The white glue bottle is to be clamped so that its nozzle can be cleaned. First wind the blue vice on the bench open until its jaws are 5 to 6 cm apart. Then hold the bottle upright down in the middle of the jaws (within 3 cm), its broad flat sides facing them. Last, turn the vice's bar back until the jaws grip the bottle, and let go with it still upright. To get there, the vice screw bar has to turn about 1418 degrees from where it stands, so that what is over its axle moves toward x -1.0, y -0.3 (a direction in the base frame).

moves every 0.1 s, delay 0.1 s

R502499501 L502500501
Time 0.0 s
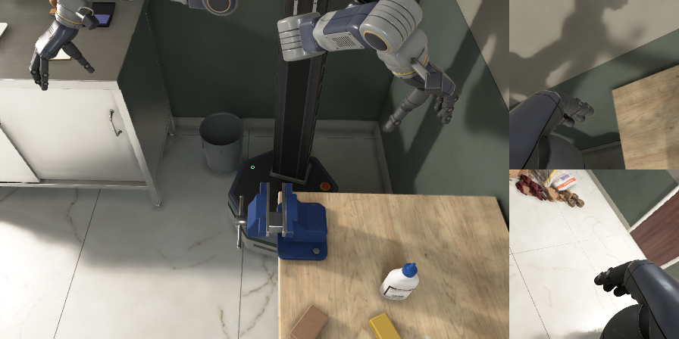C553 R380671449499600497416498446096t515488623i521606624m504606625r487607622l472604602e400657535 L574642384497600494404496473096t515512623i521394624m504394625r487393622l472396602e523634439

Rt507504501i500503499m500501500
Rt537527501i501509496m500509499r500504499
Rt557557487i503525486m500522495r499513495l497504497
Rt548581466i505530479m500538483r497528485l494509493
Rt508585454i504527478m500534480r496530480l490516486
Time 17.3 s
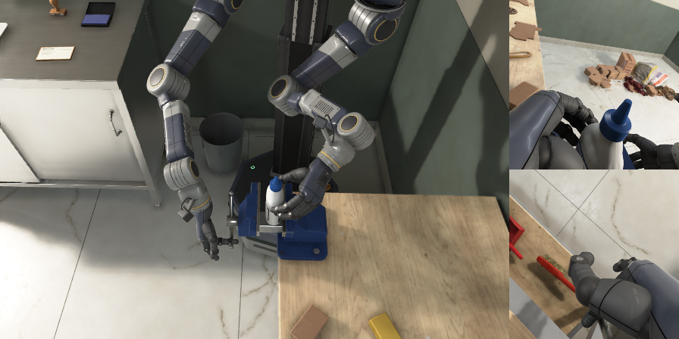C553 R485747377586548484449581471000t563580577i518546623m504639614r484633608l464618591e436696471 L511705383420560504504499600059t515490624i521416625m504416625r487423621l473421609e521705470

R505482553t502500501i499503501e478513538
R504462540e481501524
R504450523e485489506
R503447499i501494498e492479486
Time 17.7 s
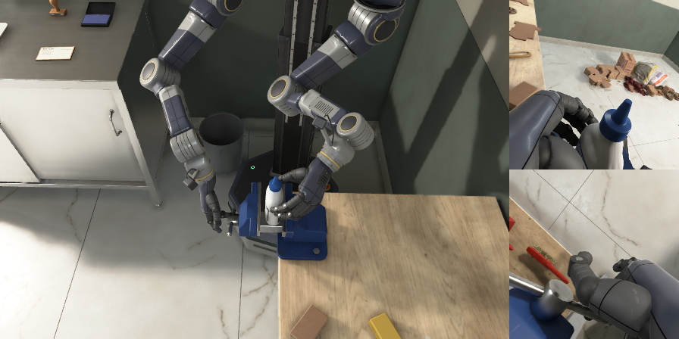C553 R485741397586548483449581472003t566580578i516557627m504639614r484633608l464618591e427702487 L510705383420560504504499600059t515490624i521416625m504416625r487423621l473421609e521705470

R502451477e500472470
R502466458e510470461
R501483446e520474459 Lt503479497
R501507446e527483463 L502500499
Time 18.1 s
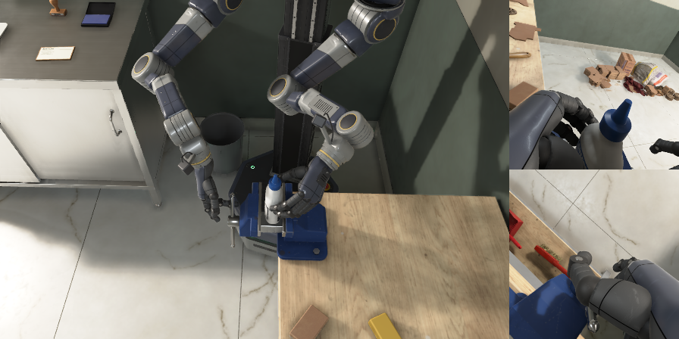C553 R485723390586549484449582473003t566580578i516556626m504639614r484633608l464618591e426692477 L510704384420560504504499600059t515490624i521416625m504416625r487423621l473421609e521705470

R501528453i500499500e530492471
R501544472i499504502e526504484
R501553494i499506502e518516498
R502552518e503526515 L501499502
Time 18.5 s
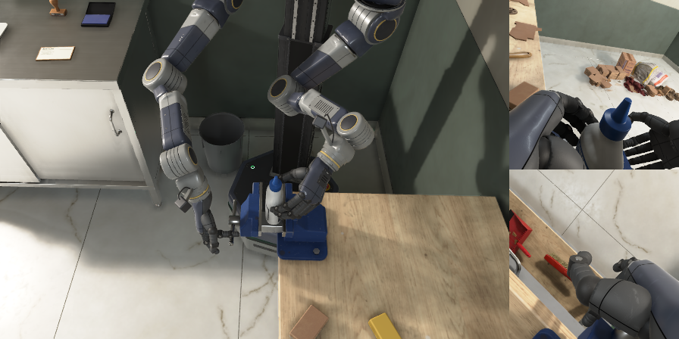C553 R486732371586548484450582472000t566580578i517547624m504639614r484633608l464618591e438688465 L511705383420560504503499600059t516490624i521416625m504416625r487424621l473421609e521705470

R503544536e490531529
R504526551i499505502e481531540
R504505556e478525544
R504482552e480514537
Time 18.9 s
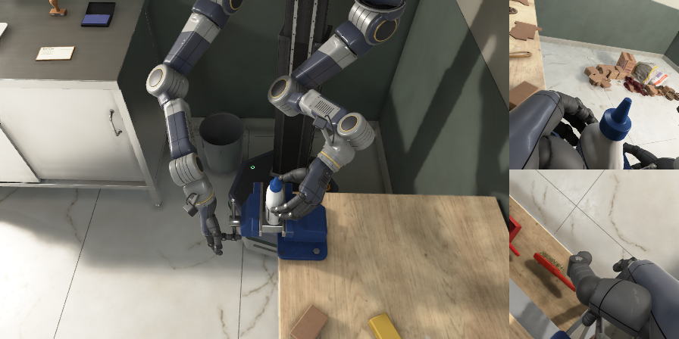C553 R486748383586548483449581471000t566580578i517549624m504639614r484633608l464618591e434699476 L511705383420560504504498600059t516490624i521416625m504416625r487424621l473421609e521705470

R504463540e483502524 L501498502t501479497
R503451519e487489503
R503447498i501494498e492478484
R502454475t499500500e500472469
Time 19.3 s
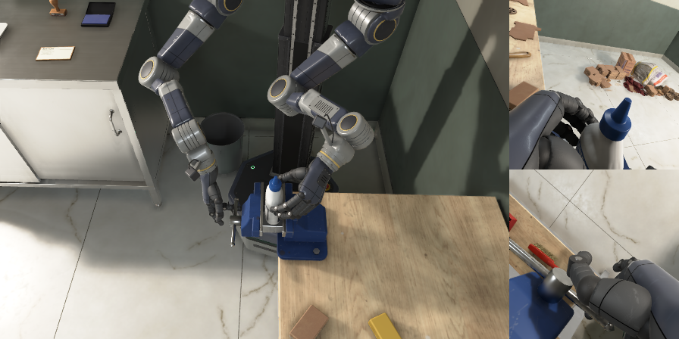C553 R487735398586549483449581472004t566580578i516558627m504639614r484633608l464618591e426701486 L510705383420560504504499600059t516490624i521416625m504416625r487423621l473421609e521705470

R501466457e510470461
R501487447e520475460
R501508445e528482463 L501500499
R500530456i500499500e530494473 L501500500
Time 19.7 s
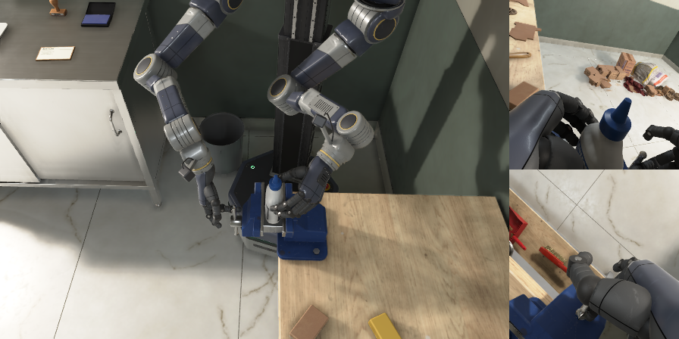C553 R487722384586548484449582473001t565580578i516553625m504639614r484633608l464618591e430689472 L511705383420560504503499600059t516490624i521416625m504416625r487423621l473421609e521705470

R501545472t499500499i499504501e527504484
R501550493i499506502e517514498
R502547510e507521509
R502537521t501500501e498522516 L501498501t500479497
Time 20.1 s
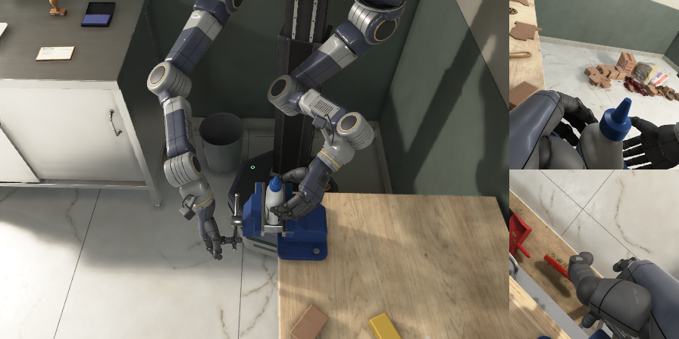C553 R487737371586548484450582472000t564580578i518545623m504639614r484633608l464618591e440690464 L511705383420560504503499600059t516490624i521416625m504416625r487423621l473421609e521705470

R502527525e493519519
R501517523t501500501
R501510520t501500500
R501505513t501500500
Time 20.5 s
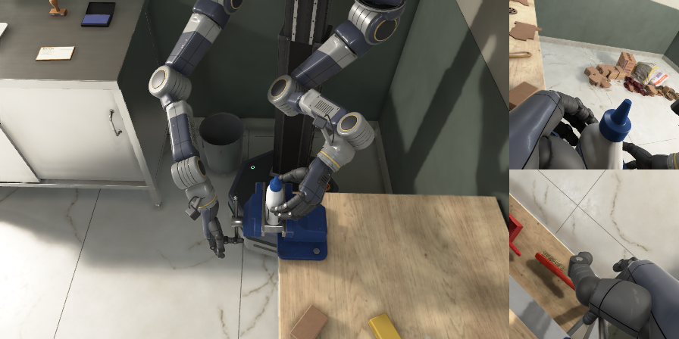C553 R488749379586548484449581472000t565580578i517550625m504639614r484633608l464618591e437698472 L511705383420560504504499600059t514490624i521416625m504416625r487423621l473421609e521705470

hold
L501499501
hold
hold
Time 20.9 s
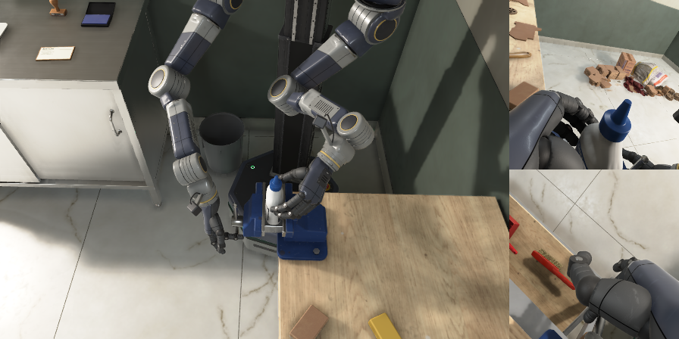C553 R488750382586548484449581472000t566580578i517552625m504639614r484633608l464618591e436700474 L511705383420560504504499600059t514490624i521416625m504416625r487423621l473421609e521705470

hold
R500499501
Lt502479498
R500499501
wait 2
R500499503
R501499505
R502500506
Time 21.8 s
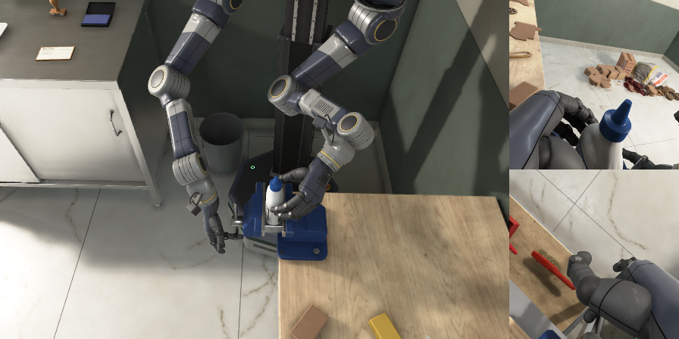C553 R488750382586548484449581472001t566580578i517552625m504639614r484633608l464618591e436700475 L511705383420560504504499600059t514490624i521416625m504416625r487423621l473421609e521705470

R502500507
R502499508t499501500
R502499508
R502499507t499500500
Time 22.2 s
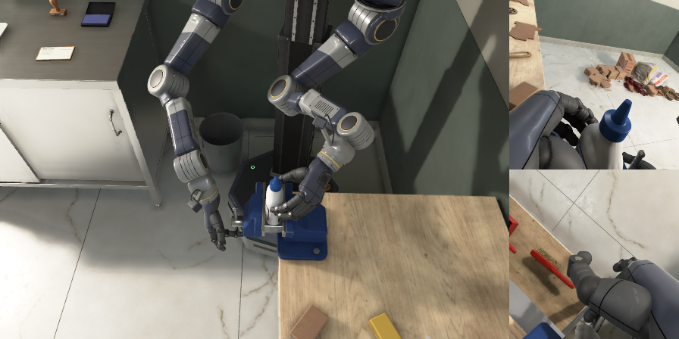C553 R488750384586548484449581472000t566581578i517553625m504639614r484633608l464618591e435701476 L511705383420560504504499600059t514490624i521416625m504416625r487423621l473421609e521705470

R502499507 Lt503479497
R502499507
R502498507t499500499
R502498507
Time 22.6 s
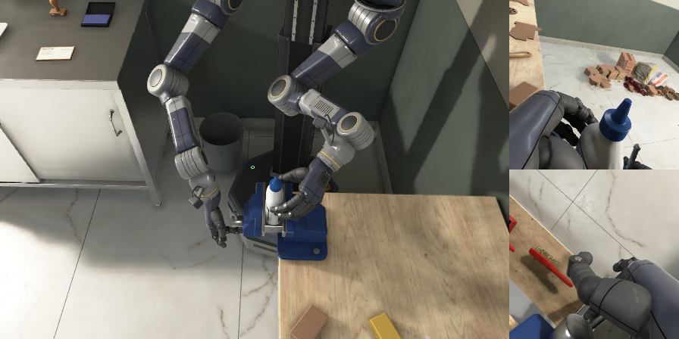C553 R489750387586548484449581472001t565580578i517553625m504639614r484633608l464618591e434702479 L511705383420560504504499600059t515490624i521416625m504416625r487423621l473421609e521705470

R502498507
R502497507
R502497507t501500501
R502497507t502500501
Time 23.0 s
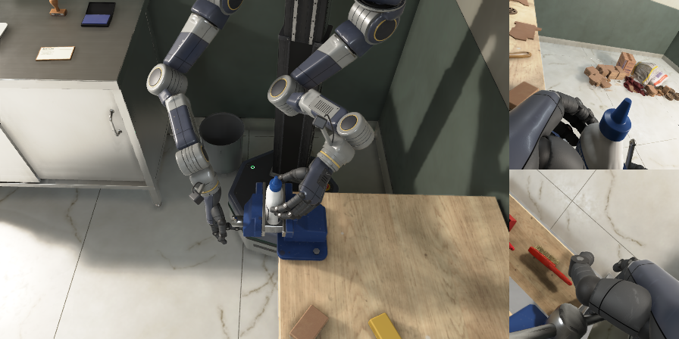C553 R489749389586548484449581472001t564581577i516554626m504639614r484633608l464618591e433703481 L511705383420560504504499600059t515490624i521416625m504416625r487423621l473421609e521705470

R501497507
R501497506
R502497506
R501496506t501500500
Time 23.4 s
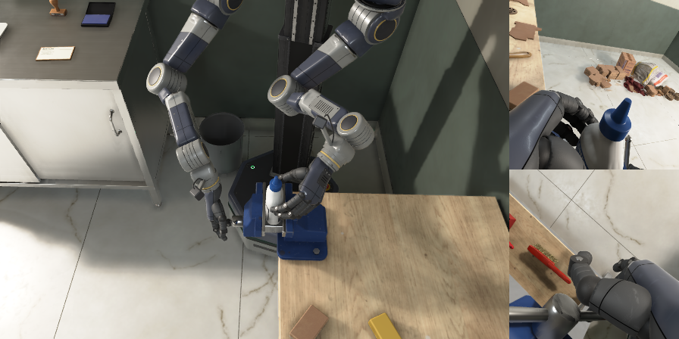C553 R489749392586548484449581472001t566581578i516554626m504639614r484633608l464618591e433704482 L511705383420560504504499600059t515490624i521416625m504416625r487423621l473421609e521705470

R501496506
R501496506e496498501
R501495506
R501495506
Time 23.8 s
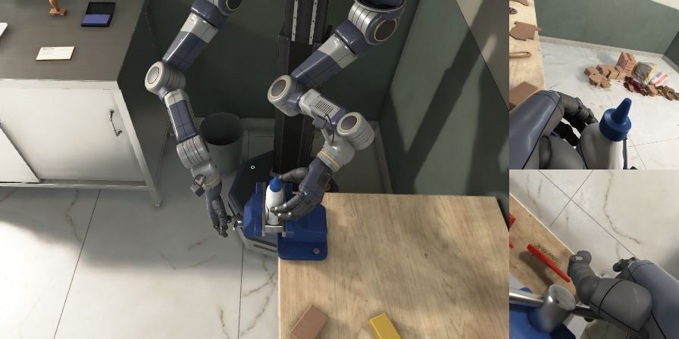C553 R489747394586548484449581472001t567580579i516554626m504639614r484633608l464618591e431704484 L511705383420560504504499600059t515490624i521416625m504416625r487423621l473421609e521705470

R501495506
R501495505
R501495505
R501495505
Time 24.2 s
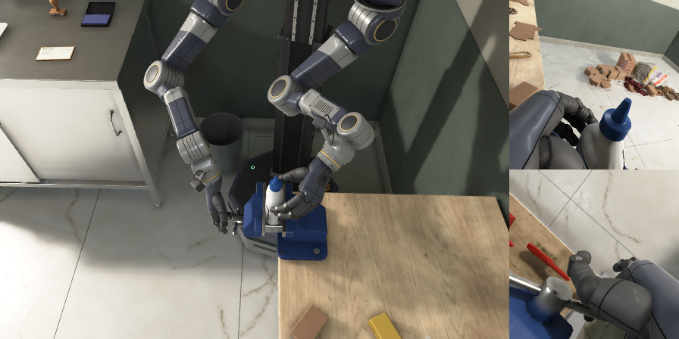C553 R489745396586548484449581472001t567580579i516554626m504639614r484633608l464618591e430704485 L511705383420560504504499600059t515490624i521416625m504416625r487423621l473421609e521705470

R501495505t499500500
R501494504
R501494504
R501494504
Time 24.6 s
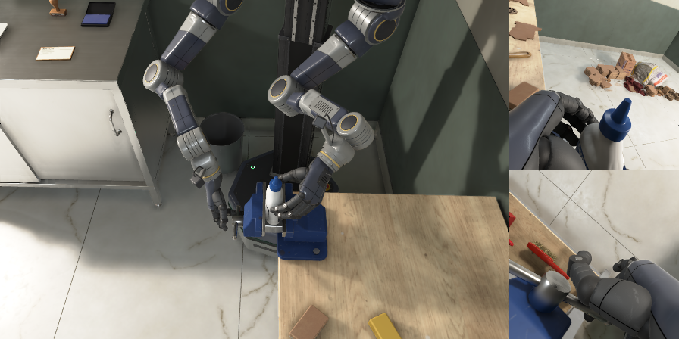C553 R489744397586548484449581472001t566580579i516554626m504639614r484633608l464618591e430704486 L511705383420560504504499600059t515490624i521416625m504416625r487423621l473421609e521705470

R501494504
R501493504
R501493504t499500500 Lt501479498
R501494503
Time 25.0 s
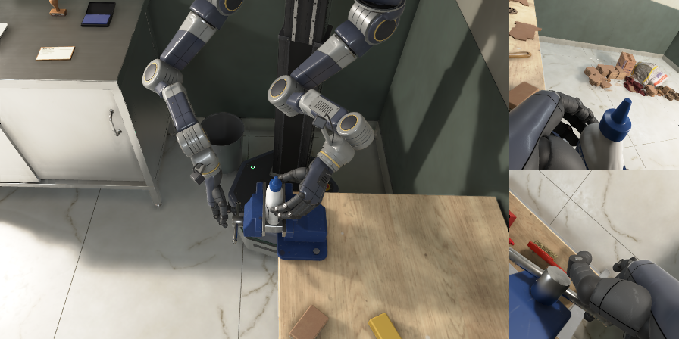C553 R489741398586548484449581472002t566580578i516555626m504639614r484633608l464618591e429704487 L511705383420560504504499600059t515490624i521416625m504416625r487423621l473421609e521705470

R501494503
R501493503t499500499
R501493502
R501493502
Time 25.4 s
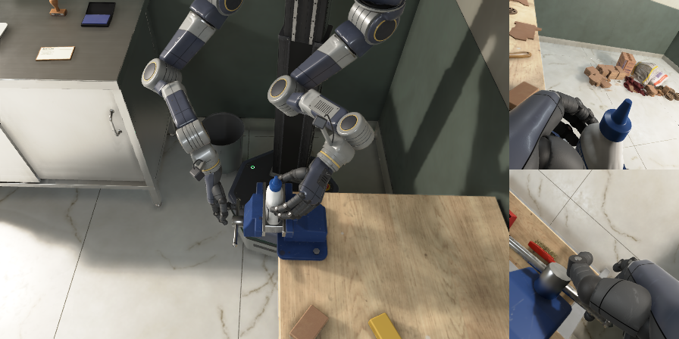C553 R489739399586548484449581472002t564580578i516555626m504639614r484633608l464618591e428704487 L511705383420560504504499600059t515490624i521416625m504416625r487423621l473421609e521705470

R501493502
R501493502t501500501
R501493501
R501493501t501500501
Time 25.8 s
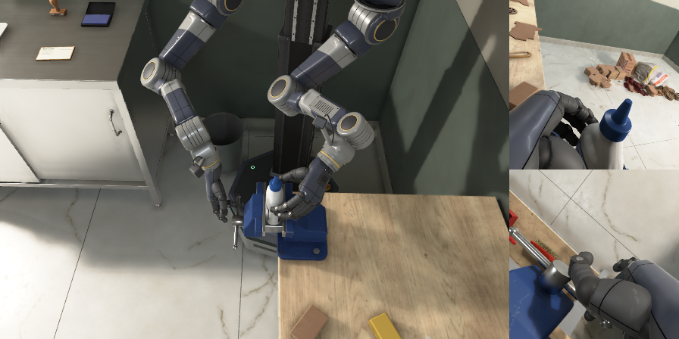C553 R489737400586548484449581472002t565580578i516555626m504639614r484633608l464618591e428703487 L511705383420560504504499600059t515490624i521416625m504416625r487423621l473421609e521705470

R501493501t501500501
R501493501
R501493501t501500500e497494497
R501493500
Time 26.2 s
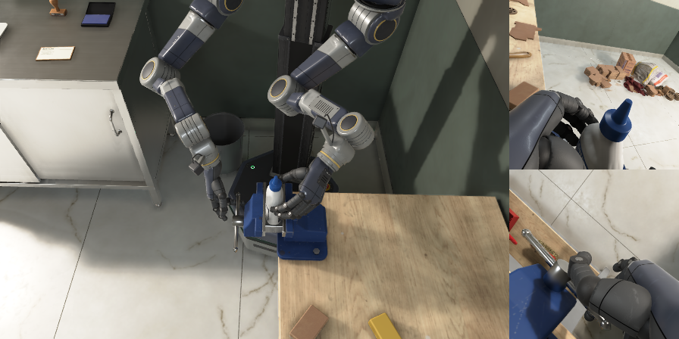C553 R490734400586548484449581472002t566580579i516555626m504639614r484633608l464618591e427702486 L511705383420560504504499600059t515490624i521416625m504416625r487423621l473421609e521705470

R501493500
R501494500
R501494499
R501493499
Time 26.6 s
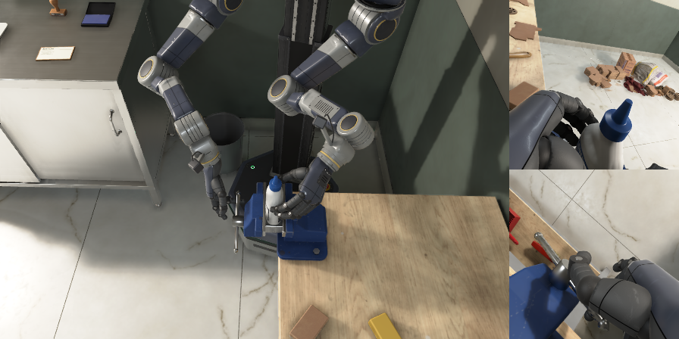C553 R490732399586548484449581472002t566580579i516555626m504639614r484633608l464618591e427700485 L511705383420560504504499600059t515490624i521416625m504416625r487423621l473421609e521705470

R501493499
R501493499
R501494499
R501494498
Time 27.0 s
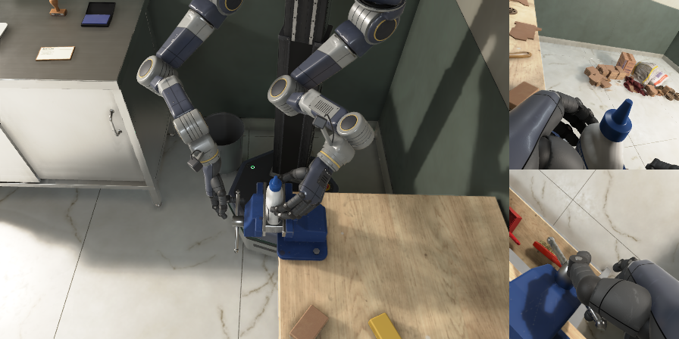C553 R490729398586548484449581472002t567580579i516555626m504639614r484633608l464618591e426699484 L511705383420560504504499600059t515490624i521416625m504416625r487423621l473421609e521705470

R501494498
R501494498t499500500
R501494498
R501494497
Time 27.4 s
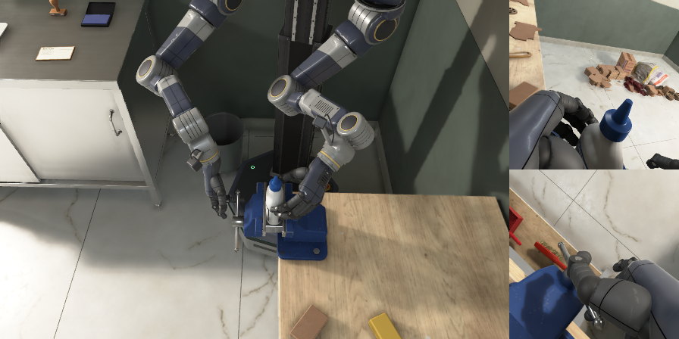C553 R490727397586548484449581472002t566580579i516555626m504639614r484633608l464618591e427698483 L511705383420560504503499600059t515490624i521416625m504416625r487423621l473421609e521705470

R501494497
R501495497
R501495497t499500499
R501495497
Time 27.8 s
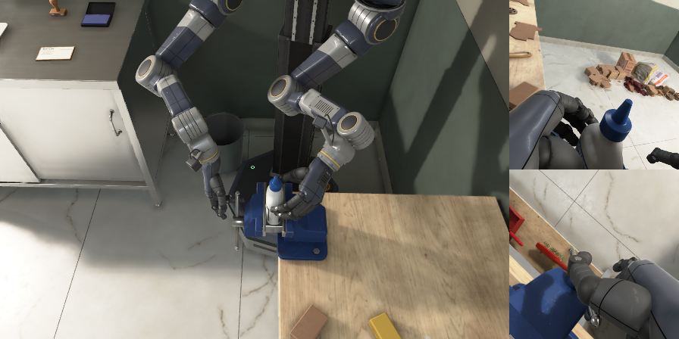C553 R490725395586548484449581472002t566580579i516555626m504639614r484633608l464618591e427697481 L511705383420560504503499600059t515490624i521416625m504416625r487423621l473421609e521705470

R501495496
R500495496t499500499
R500495496
R501496496
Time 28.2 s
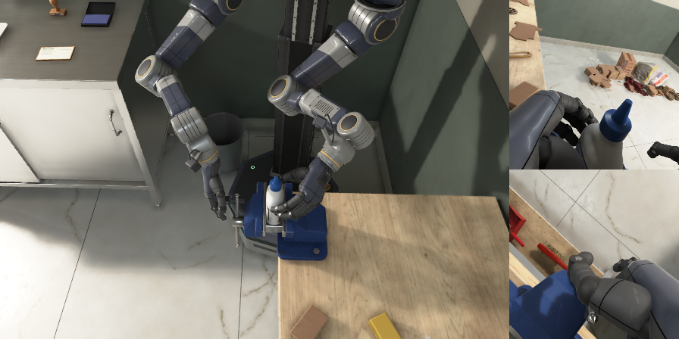C553 R490723394586548484449581472002t564580577i516555626m504639614r484633608l464618591e427695479 L511705383420560504503499600059t515490624i521416625m504416625r487423621l473421609e521705470

R501499501t501500501 L501499501
Rt502500501i500498500
hold
Rt501500501
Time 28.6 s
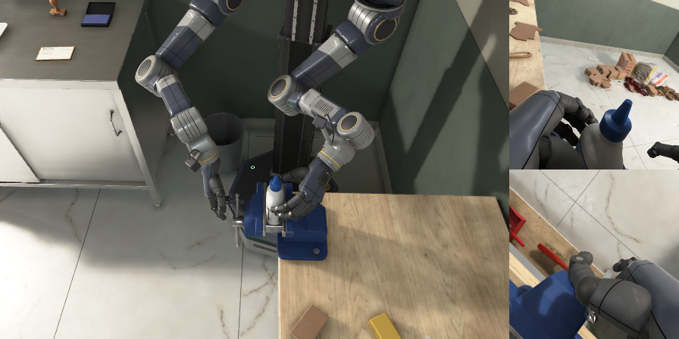C553 R490723394586548484449582472003t565580578i516557627m504639614r484633608l464618591e427695479 L511705383420560504503499600059t515490624i521416625m504416625r487423621l473421609e521705470

R501499501
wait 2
R501496503i501497499
R501494505i500498499
R501495504
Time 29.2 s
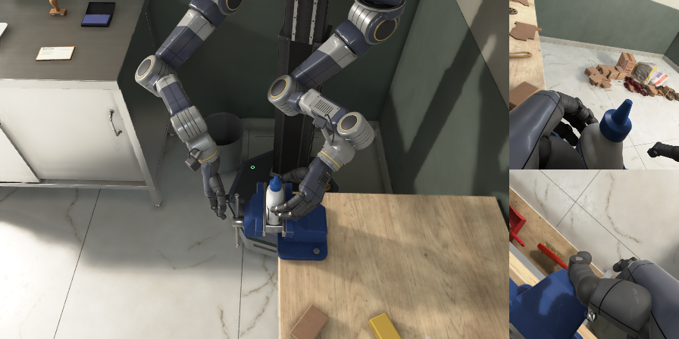C553 R490723394586548484449581472002t566580579i516556627m504639614r484633608l464618591e427696479 L511705383420560504503499600059t515490624i521416625m504416625r487423621l473421609e521705470

Ri500499500
hold
hold
R501500495500500501500
R502501489499501502500
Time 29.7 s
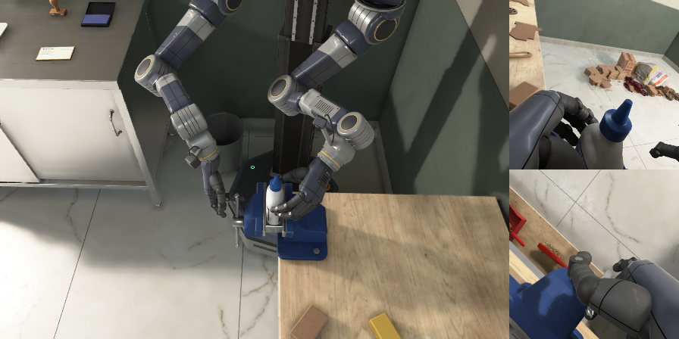C553 R490722395586548484449581472003t566580579i516557627m504639614r484633608l464618591e427695480 L511705383420560504503499600059t515490624i521416625m504416625r487423621l473421609e521705470

R502500490
Lt503479497r500503500
R502498494
hold
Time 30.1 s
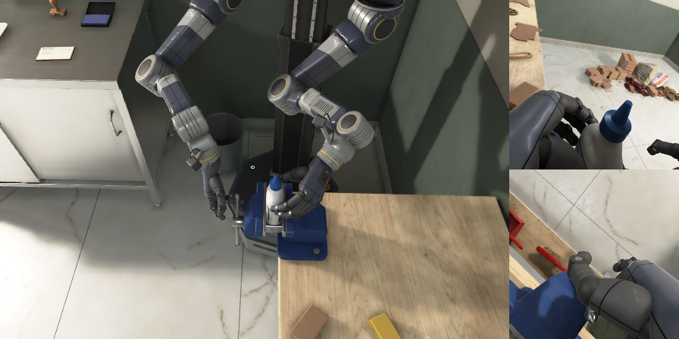C553 R489723393585550483447580473002t566580579i516556627m504639614r484633608l464618591e428695478 L511705383420560503503499600059t514490624i521416625m504416625r487423621l473421609e521705470

R502498495 L500500500t503484499i500509500m501506500r500502500
R500499496 Lt501495500i500503500m500502500r500501500
R499499497t499500499 Lt500501500i500499500m500499500r500499500l500499500
R500500499 Lt500502500i500498500m500498500r500497500l500497500
R500501501 L502499500t500503500i500497500m500497500r500496500l500496500
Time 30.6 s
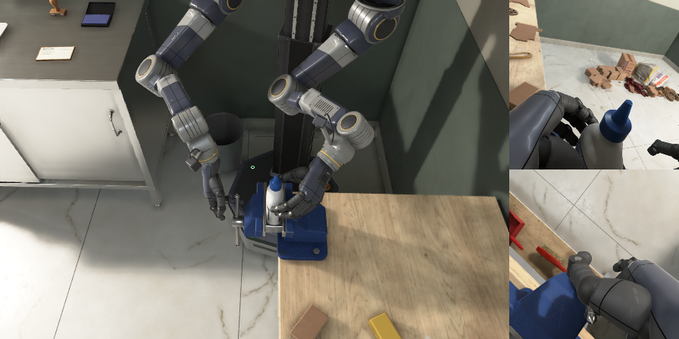C553 R489723393585550483447580473002t566580579i516556627m504639614r484633608l464618591e428695478 L511705383420560503503499600062t514492624i521415625m504415626r487423621l473420609e521705470

R501502502t499500500 L507496500t500503500i500496500m500496500r500495500l500495500
R501502503t499500500 L513491500t500511500i500489500m500489500r500483500l500488498
L520485500t501517499i500485500m500482500r500476500l500483495
L527481500t501515498r501482500l500487495
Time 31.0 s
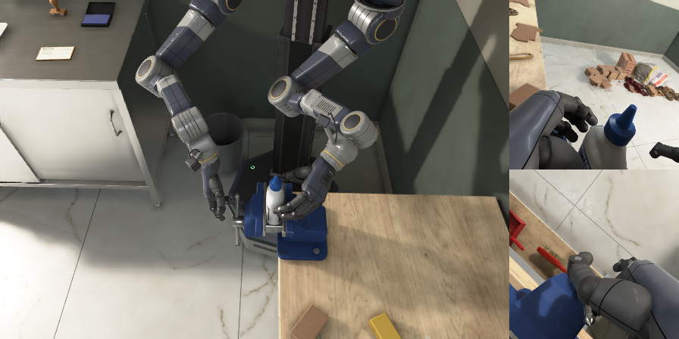C553 R489724393585549482447580472002t564580578i516555626m504639614r484633608l464618591e427696480 L513703383420560504504499600074t514498625i521408626m504409626r487414622l472412609e522705468

Rt501500500 L532477500i500493498l500491495
Rt502500501 L535474500r500496500
L530478499r500497500
L521484500e505488478
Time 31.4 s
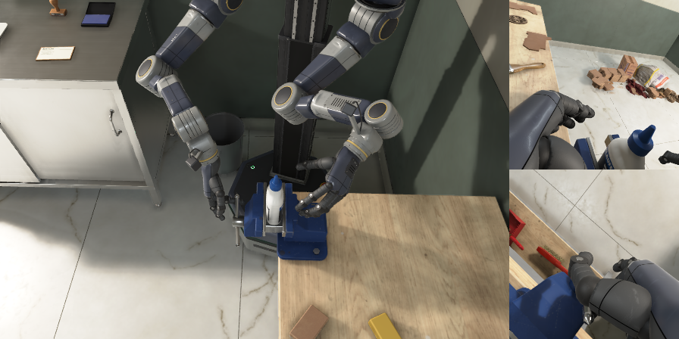C553 R489724394585550482447580472002t565580578i516555626m504639614r484633608l464618591e427696480 L526693382420560503503499600096t515512623i521398625m504394626r488395622l473399604e524701456

L511491501l499496498
hold
R500499502
hold
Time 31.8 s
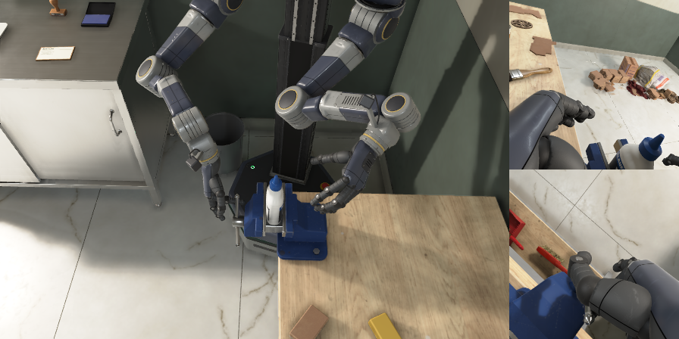C553 R489724394585550482447580472002t566580579i516555626m504639614r484633608l464618591e427696480 L532689382420560504503499600096t515513623i521399626m504394626r487393622l472396603e526697450

hold
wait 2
L500500500
hold
hold
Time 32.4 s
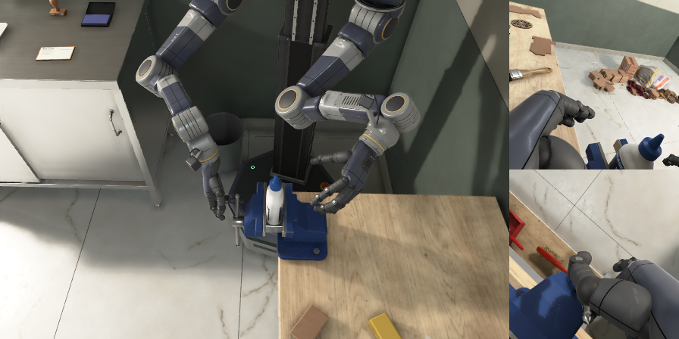C553 R489724394585550482447580472002t566580579i516555626m504639614r484633608l464618591e427696480 L532689382420560504504499600096t515513623i521399626m504394626r487393622l472395602e526697450

hold
hold
hold
hold
hold
hold
Rt499500499
hold
hold
Rt499500500
Rt499500500
hold
hold
Rt501500500
Rt502500501
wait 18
Rt499500499
hold
hold
Rt499500500
Rt499500500
hold
hold
Rt501500500
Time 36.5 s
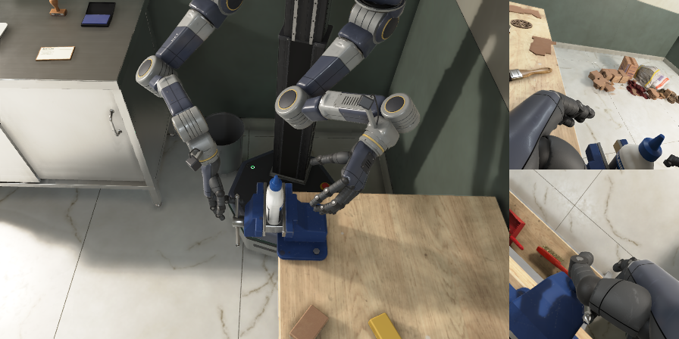C553 R489724394585550482447580472002t565581578i516555626m504639614r484633608l464618591e427696480 L532689382420560504504499600096t515513623i521398625m504394626r487393622l472395602e526698450

Rt502500501
hold
R500501502
R500503505501499499500
R500506508501498498500
R500509510
R495510509
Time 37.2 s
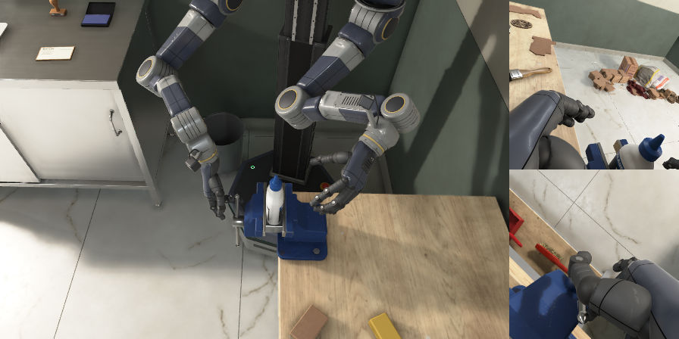C553 R489725396586549484449581472002t566581579i516555626m504639614r484633608l464618591e427697481 L532689382420560504504499600096t515513623i521398625m504394626r487393622l472395602e526698450

R482508507e493502512
R471504509
R463497515
R463492520
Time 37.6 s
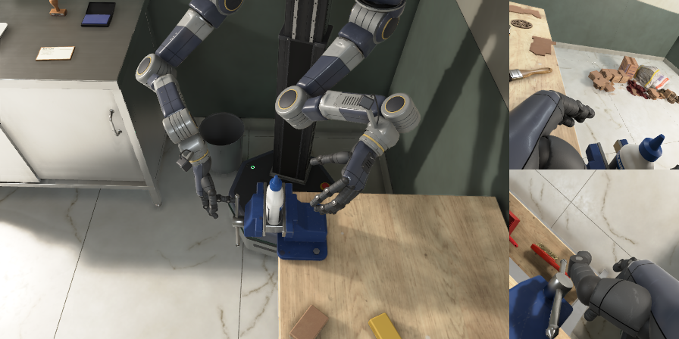C553 R482729399586548484449581472002t566581579i516555626m504639614r484633608l464618591e424700487 L532689382420560504504499600096t515513623i521398625m504394626r487393622l472395602e526697450

R469490519e487499521
R479492514
R491495507
R499498502
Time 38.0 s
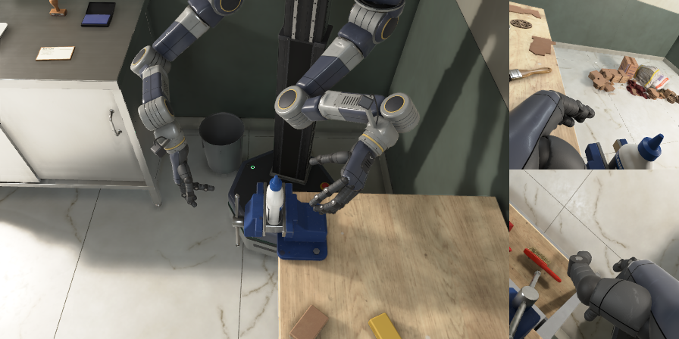C553 R468726406586548484449581472002t566581579i516555626m504639614r484633608l464618591e419700496 L531689382420560504504499600096t515513623i521398625m504394626r487393622l472395602e526698450

hold
hold
hold
hold
Rt499500499
